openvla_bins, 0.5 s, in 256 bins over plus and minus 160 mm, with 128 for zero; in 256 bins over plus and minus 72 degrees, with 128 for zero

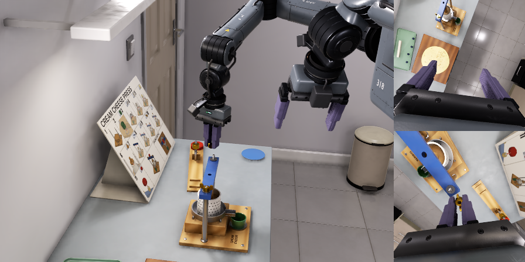R 45 34 1496, -3 90 44, -85 -25 46, 15. L 211 -20 977, -9 69 72, 100 4 8, 94. Base. Camera 907, 3 -90 -44

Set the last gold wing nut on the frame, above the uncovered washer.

132 140 116 128 122 125 18 128 128 128 128 128 128 255 128 128 128
